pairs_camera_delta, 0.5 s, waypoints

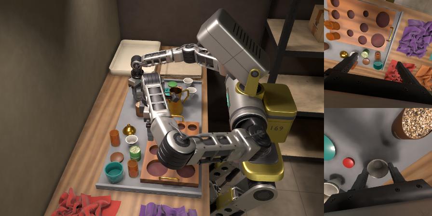R -133 -82 1649, 0 76 65, -59 52 -62, 57. L -36 72 1102, 0 76 65, -10 64 -76, 110. Base. Camera 1063, 0 -76 -65

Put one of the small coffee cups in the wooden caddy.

R: position x=+3 y=-18 z=-26 grip=-6 | L: rotation rx=+0.0 ry=-0.1 rz=+0.1 | base forward=+0 left=+0 turn_left=+0.0
